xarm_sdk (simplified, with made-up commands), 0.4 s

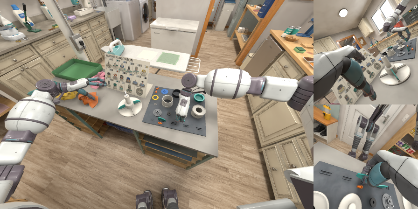R 483 -205 94, 1 -1 -100, -84 54 -1, 0, tips 21 49 153, 33 68 154, 8 68 154. L 717 345 173, 22 -55 -80, -31 74 -59, 119, tips 21 14 152, 30 -130 154, 6 -130 154. Base. Head -6 52. Camera 148 -8 702, 61 -7 -79, -11 -99 0
right.set_servo_cartesian([482.7, -204.9, 94.0, -179.2, -0.5, -123.0])
right.set_gripper_position(0)
right.move_thumb(21.1, 48.5, 152.8)
right.move_index(33.5, 68.2, 154.3)
right.move_middle(8.1, 67.8, 154.4)
left.set_servo_cartesian([716.9, 345.0, 173.3, -143.5, -0.4, -157.4])
left.set_gripper_position(850)
left.move_thumb(21.4, 13.6, 151.9)
left.move_index(29.9, -129.7, 153.6)
left.move_middle(5.8, -130.2, 154.5)
base.move(0.0, 0.0, 0.0)
head.move(-6.3, 52.3)

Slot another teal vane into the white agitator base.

right.set_servo_cartesian([529.8, -89.8, 105.8, -175.8, 0.4, -135.3])
right.move_thumb(24.4, 71.1, 143.8)
right.move_index(31.1, 57.2, 150.1)
right.move_middle(7.5, 58.0, 149.4)
left.set_servo_cartesian([716.9, 345.2, 174.2, -143.4, -0.3, -157.4])
left.move_thumb(21.4, 13.5, 151.9)
left.move_index(29.9, -129.6, 153.6)
left.move_middle(5.8, -130.1, 154.5)
base.move(-0.1, 0.1, 0.0)
